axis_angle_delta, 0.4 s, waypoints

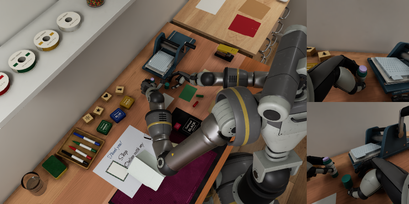R 612 268 20, -10 81 -58, 99 12 0, 38, tips 13 13 104, 19 66 105, 5 63 105, -9 35 50, -18 34 45. L 618 368 41, 59 -50 -64, -62 -78 4, 19, tips 12 -24 104, 21 -55 105, 5 -56 104, -9 -36 47, -18 -35 42. Camera -279 543 1267, 54 -11 -84, -21 -98 -1

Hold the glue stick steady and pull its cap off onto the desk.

right position: 0.2 -1.3 1.0; gripper: 4.3; thumb: 0.0 -0.2 0.0; index: 0.0 0.1 0.0; middle: 0.0 0.4 0.0; ring: 0.0 0.0 0.5; little: 0.1 -0.1 0.3
left position: 0.0 0.0 -0.1; rotation: -0.51 0.49 0.71 0.1; gripper: 0.6; thumb: 0.0 -0.2 -0.1; index: 0.0 0.0 0.0; middle: 0.0 0.1 -0.1; ring: 0.0 0.1 0.0; little: 0.0 0.0 0.0
